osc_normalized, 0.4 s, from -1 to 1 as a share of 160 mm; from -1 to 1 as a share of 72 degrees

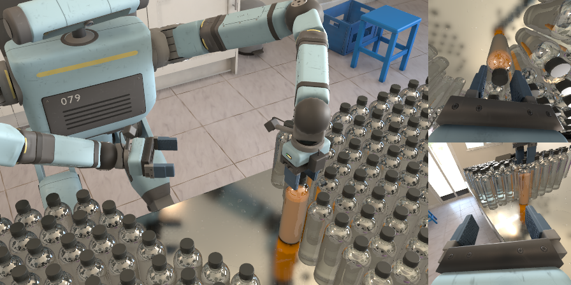R 423 108 161, 47 88 0, 88 -47 0, 90. L 679 324 217, 0 0 -100, -9 100 0, 46. Camera 1254 -199 951, -68 35 -64, 46 89 1

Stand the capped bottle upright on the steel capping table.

[0.000, 0.000, 0.000, 0.000, 0.000, 0.000, -0.92, -0.061, 0.010, 0.310, 0.000, 0.000, 0.000, 0.02]
